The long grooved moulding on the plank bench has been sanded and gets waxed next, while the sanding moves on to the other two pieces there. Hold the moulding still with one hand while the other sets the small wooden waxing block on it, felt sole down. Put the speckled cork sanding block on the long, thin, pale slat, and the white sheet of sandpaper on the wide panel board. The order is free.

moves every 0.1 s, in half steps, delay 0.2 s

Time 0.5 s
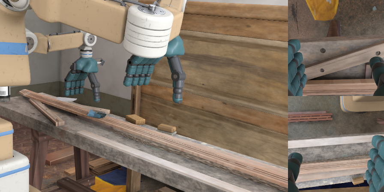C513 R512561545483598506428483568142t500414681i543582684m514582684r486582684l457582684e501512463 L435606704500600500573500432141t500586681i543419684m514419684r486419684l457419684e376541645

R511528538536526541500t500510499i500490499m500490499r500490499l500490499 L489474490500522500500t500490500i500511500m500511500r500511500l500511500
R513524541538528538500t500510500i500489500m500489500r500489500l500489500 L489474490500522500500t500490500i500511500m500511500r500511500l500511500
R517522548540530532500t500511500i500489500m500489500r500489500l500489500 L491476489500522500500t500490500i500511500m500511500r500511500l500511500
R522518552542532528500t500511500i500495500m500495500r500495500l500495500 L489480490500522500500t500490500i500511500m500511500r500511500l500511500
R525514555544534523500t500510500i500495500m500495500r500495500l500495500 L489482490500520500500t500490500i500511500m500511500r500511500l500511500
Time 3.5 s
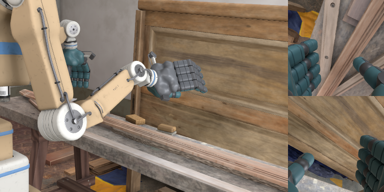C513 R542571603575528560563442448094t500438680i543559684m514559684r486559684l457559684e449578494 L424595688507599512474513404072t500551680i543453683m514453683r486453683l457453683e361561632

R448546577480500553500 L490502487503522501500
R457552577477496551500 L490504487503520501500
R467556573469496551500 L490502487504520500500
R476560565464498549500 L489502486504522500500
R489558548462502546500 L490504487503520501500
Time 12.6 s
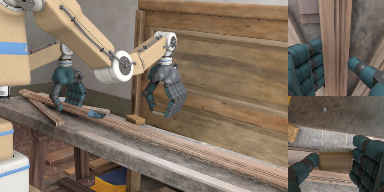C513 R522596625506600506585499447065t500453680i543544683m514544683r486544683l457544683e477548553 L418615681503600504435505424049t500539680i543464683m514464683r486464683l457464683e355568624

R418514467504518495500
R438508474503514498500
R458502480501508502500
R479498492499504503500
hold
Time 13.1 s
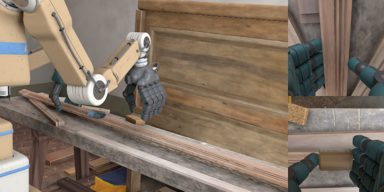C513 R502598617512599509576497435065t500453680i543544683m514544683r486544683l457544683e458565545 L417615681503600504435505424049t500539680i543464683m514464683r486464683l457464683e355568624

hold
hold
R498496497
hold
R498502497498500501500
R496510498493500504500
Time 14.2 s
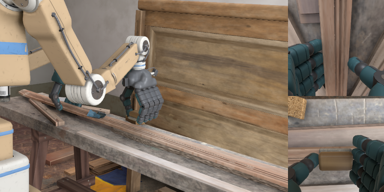C513 R500603616507600503575496434065t500453680i543544683m514544683r486544683l457544683e457565546 L417615681503600504435505424049t500539680i543464683m514464683r486464683l457464683e355568624

R498504497
hold
hold
hold
hold
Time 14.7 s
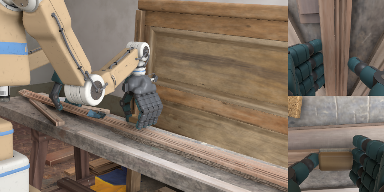C513 R500608616506600501575496434065t500453680i543544683m514544683r486544683l457544683e456566546 L417615681503600504435505424049t500539680i543464683m514464683r486464683l457464683e355568624

R502498499
hold
hold
R500496500
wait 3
R499498498
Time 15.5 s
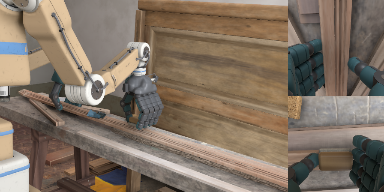C513 R500608616506600501575496434065t500453680i543544683m514544683r486544683l457544683e456565546 L417615681503600504435505424049t500539680i543464683m514464683r486464683l457464683e355568624

R499502498
R498502497
R498500497501498502500
R499500498
R499502498
R499502498
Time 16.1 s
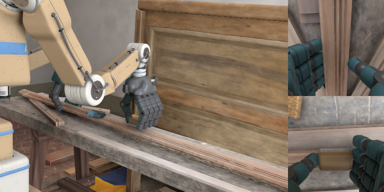C513 R500609616506600502575497434065t500453680i543544683m514544683r486544683l457544683e456566546 L417615681503600504435505424049t500539680i543464683m514464683r486464683l457464683e355568624

R499496498
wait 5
Rt500508499i500496500m500496500r500496500l500496500
Rt500501500i500499500m500499500r500499500l500499500
Rt500499500i500501500m500501500r500501500l500501500
Rt500499500i500502500m500502500r500502500l500502500
Rt500498500i500502500m500502500r500502500l500502500
Rt500498500i500503500m500503500r500503500l500503500
Rt500492500i500507500m500508500r500508500l500507500
Rt500487500i500512500m500513500r500513500l500512500
Rt500484500i500516500m500516500r500516500l500516500
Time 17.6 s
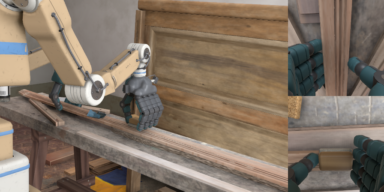C513 R500609616506600502575497434070t500450680i543546683m514546683r486546683l457546683e456566546 L417615681503600504435505424049t500539680i543464683m514464683r486464683l457464683e355568624

hold
Rt500492500
hold
Rm500501500r500501500
hold
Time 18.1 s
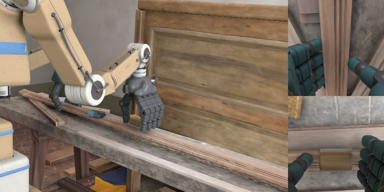C513 R500609616506600502575497434102t500435680i543563683m514563683r486563683l457563683e456565546 L417615681503600504435505424049t500539680i543464683m514464683r486464683l457464683e355568624

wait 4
R498490497503500498500
R498470497509500495500
R498452497513500490500
R496442498514500489500
R496450498514500492500
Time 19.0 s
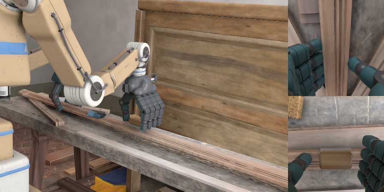C513 R500607616507600505575498434104t500434680i543564683m514564683r486564683l457564683e456567544 L417615681503600504435505424049t500539680i543464683m514464683r486464683l457464683e355568624

R499472498
R499490498502500499500
hold
R499498498
R500498500 Lt500493499i500504499m500503499r500503499l500504499
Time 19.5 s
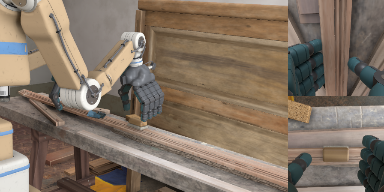C513 R500597616514598514575499434104t500434680i543564683m514564683r486564683l457564683e453568542 L417615681503600504435505424049t500539680i543464683m514464683r486464683l457464683e355568624

R499496503 Lt500499500i500501500m500501500r500501500l500501500
R500494507498502501500 Lt500501500i500499500m500499500r500499500l500499500
R500492512 Lt500501500i500498500m500498500r500498500l500498500
R499492514498502501500 L499490498502500499500t500502500i500498500m500498500r500498500l500498500
R497492515498504501500 L499470498503500498500t500502500i500497500m500497500r500497500l500497500
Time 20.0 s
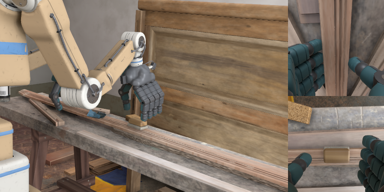C513 R500597618513598513574499433104t500434680i543564683m514564683r486564683l457564683e454568543 L417615681503600504435505424051t500540680i543463683m514463683r486463683l457463683e355568624

R498490520498504501500 L498450501504496495500t500507500i500494500m500494500r500494500l500494500
R498490524498504501500 L495438508506488494500
R497490527497506502500 L492440518504480495500
R498490529497506502500 L491458528502472499500
R499490533497506502500 L489478532498466501500
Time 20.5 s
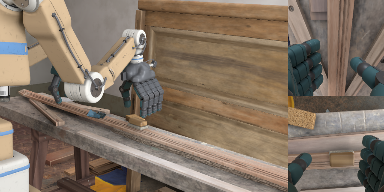C513 R500595623512599510572498431104t500434680i543564683m514564683r486564683l457564683e455564549 L417604683507599508440511421062t500545680i543457683m514457683r486457683l457457683e354568625

R499492533497506502500 L489490532497464499500
R498490532498506501500 L491490531497464499500
R498492532499506503500 L489490532498464501500
R499492533499506503500 L491488531498464501500
R499492533498506504500 L488488530498464501500
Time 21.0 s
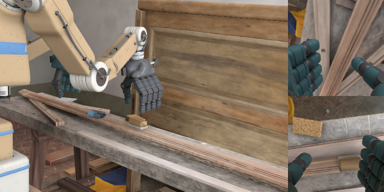C513 R499594633511599505568497426104t500434680i543564683m514564683r486564683l457564683e458557558 L414600692504600508469509405065t500547680i543457683m514457683r486457683l457457683e353563633

R496492533498506504500 L489488532499466498500
R498492532498506501500 L489490532499466498500
R498494532500506500500 L489490529498464501500
R498494532499506503500 L489488529498464501500
R498494532499508503500 L491488531500466500500
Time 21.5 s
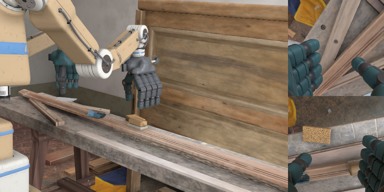C513 R499593643508600502563496423104t500434680i543564683m514564683r486564683l457564683e460548566 L411598701502600506502506400065t500547680i543457683m514457683r486457683l457457683e353557641

R497492530500508500500 L489488532499466498500
R496492528500506500500 L488488530497464499500
R496490525501504502500 L488488530498464501500
R499490522501504502500 L489488529500466500500
R498492517500504500500 L489488529499466498500
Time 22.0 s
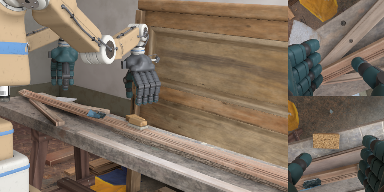C513 R498592652507600500558496419104t500434680i543564683m514564683r486564683l457564683e462537574 L408596711499600503536503407065t500547680i543457683m514457683r486457683l457457683e353550648

R496492514502504499500 L489486529499464498500
R494492510 L488488530500464500500
R496492505500502500500 L488488528500466500500
R498492504500502500500 L487488529500466500500
L487486529501464497500
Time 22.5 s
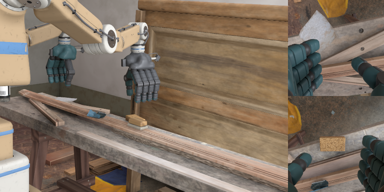C513 R498591657506600499555496417104t500434680i543564683m514564683r486564683l457564683e462529579 L406594720499600501565502424065t500547680i543457683m514457683r486457683l457457683e354543654

L488488528499464498500
L488486528500466500500
R499496494 L489488525502468499500
L489490520502470499500
L492490514501478497500
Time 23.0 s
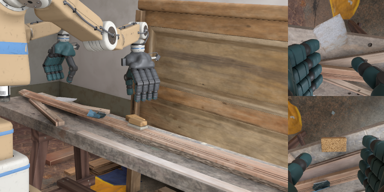C513 R498591658506600499555496416104t500434680i543564683m514564683r486564683l457564683e462527581 L403592728500600500586500450065t500547680i543457683m514457683r486457683l457457683e356534659

L494490506500488500500
L497492499500494500500
hold
hold
L497496495
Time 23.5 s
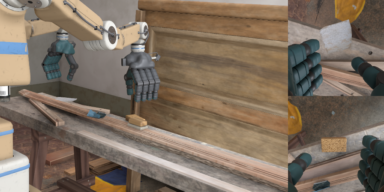C513 R498591659506600499555496416104t500434680i543564683m514564683r486564683l457564683e462526581 L401591732500600499593499463065t500547680i543457683m514457683r486457683l457457683e357529661

R496504493e502492508 L497506495e514498504
R496522493e502512508 L499522494e514516504
R498540492e503530510 L499538494e512532505
R499546494e505536509 L500544496e512538505
R499544494e505536509 L498542497e512538505
R497534495e505534509 L500532496e510536506
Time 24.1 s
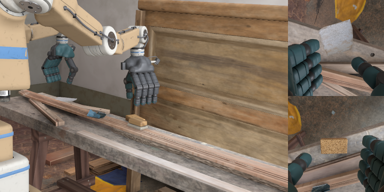C513 R498597658506600499555496416104t500434680i543564683m514564683r486564683l457564683e462532581 L401597732500600499593499463065t500547680i543457683m514457683r486457683l457457683e357535661

R497518495e505532509 L500516496e510532508
R499500494
hold
R500492496
hold
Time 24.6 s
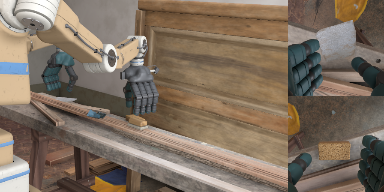C513 R498605658506600499555496416104t500434680i543564683m514564683r486564683l457564683e463546580 L401606732500600499593499463065t500547680i543457683m514457683r486457683l457457683e355547662

hold
R494512494497500502500 L503510501503498501500t500496500i500503500m500503500r500503500l500503500
R489526490493498504500 L503526505503496501500t500491500i500509500m500509500r500509500l500509500
R489538490493496504500 L502538503500496500500t500488500i500511500m500511500r500511500l500511500
R492542491497498502500 L503538501500496500500t500488500i500511500m500511500r500511500l500511500
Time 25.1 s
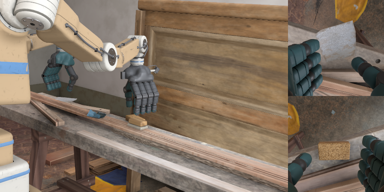C513 R497606658506600498555495416104t500434680i543564683m514564683r486564683l457564683e463544581 L402606732500600500593500463064t500547680i543457683m514457683r486457683l457457683e356547662

R494534490498500501500 L501534497t500497500i500500501m500500501r500500501l500500501
R496524489 L500526496t500497499i500501500m500501500r500501500l500501500
R496508489 L497512495t500499500i500502500m500502500r500502500l500502500
Lt500496500i500505500m500505500r500505500l500505500
L499496494i500505500m500505500r500505500l500505500
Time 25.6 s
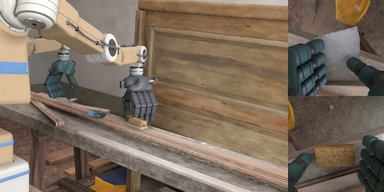C513 R496616658503600493556493417105t500434680i543564683m514564683r486564683l457564683e463536585 L402617734500600499594500466045t500537680i543466684m514466684r486466684l457466684e360545662

Lt500496500
Lt500500501i500501500m500501500r500501500l500501500
Rl500499500 Lt500495499i500502499m500502499r500502499l500502499
R498502489504498500500t500501500i500499500m500499500r500499500 Lt500498500i500501500m500501500r500501500l500501500
R499498491508490502500t500504500i500498500m500498500r500498500l500498500 Lt500496499i500502500m500502500r500502500l500502500
